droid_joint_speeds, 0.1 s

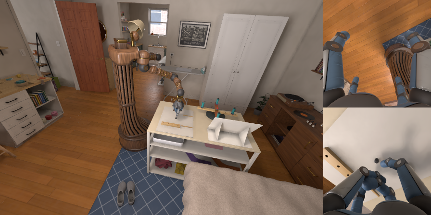R joints -4 69 103 117 -68 -89 -88, 338 -626 884, -2 1 -100, 89 -46 -3, 0, tips 0 20 146, 27 0 179, 0 -23 109, -27 0 179. L joints 6 86 86 129 -90 -95 27, 250 665 1078, 0 0 -100, 95 -31 0, 195, tips 0 110 179, 110 0 179, 0 -110 179, -110 0 179. Torso joints 368. Base. Camera -456 -1722 1790, 40 75 -53, 90 -44 6

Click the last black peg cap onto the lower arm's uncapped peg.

[0.03, 0.01, 0.04, 0.04, 0.09, -0.04, -0.08, 1.00, 0.000, 0.000, 0.000, 0.000, 0.000, 0.000, 0.000, 0.000, 0.000, 0.000, 0.000, 0.000, 0.00, 0.00, 0.00, 0.00, 0.00, 0.00, 0.00, 0.00, 0.000, 0.000, 0.000, 0.000, 0.000, 0.000, 0.000, 0.000, 0.000, 0.000, 0.000, 0.000, 0.000, 0.000, 0.000, 0.00]
